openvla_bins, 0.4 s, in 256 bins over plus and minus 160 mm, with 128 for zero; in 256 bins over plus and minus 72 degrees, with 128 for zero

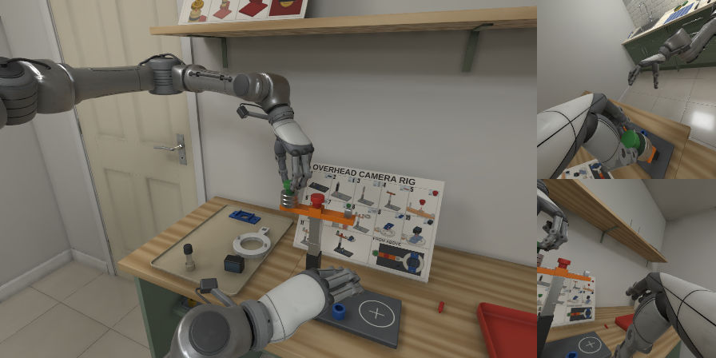R 93 208 537, 49 39 78, 75 -64 -16, 104, tips 9 -10 133, 25 112 135, 6 113 135, -11 113 131. L 54 7 737, 1 92 39, -55 -32 77, 26, tips 15 -28 134, 25 -70 136, 7 -70 135, -11 -46 61. Base. Camera 624, -1 -92 -38

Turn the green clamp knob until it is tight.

128 128 128 128 128 128 255 128 128 128 128 128 128 128 128 128 128 128 128 128 128 128 128 204 159 28 128 128 128 128 128 128 128 128 128 128 128 128 128 128 128
